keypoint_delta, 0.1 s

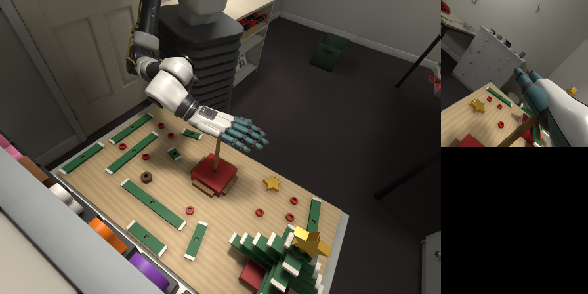R 76 452 385, 44 88 -17, 83 -47 -30, 29, tips 55 104 74, 27 143 96, 4 153 102, -17 145 98, -40 123 85. Base. Camera 637, 8 77 64, 99 -11 0

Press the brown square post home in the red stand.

R500507500t500500500i500500500m500500500r500499500 B500500500
